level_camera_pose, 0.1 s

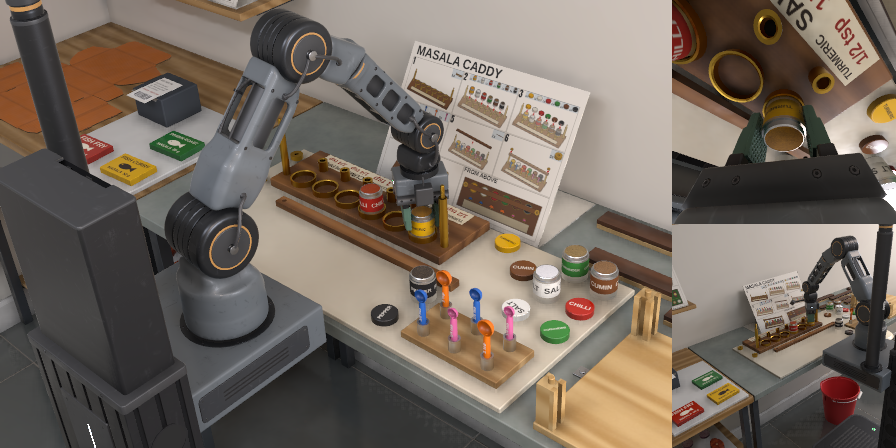R 67 1023 1557, 0 100 1, 99 0 11, 45. Base. Camera 1096, -5 55 83, 100 9 0
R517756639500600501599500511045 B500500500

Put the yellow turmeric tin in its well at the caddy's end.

R517756639500600501599500511060
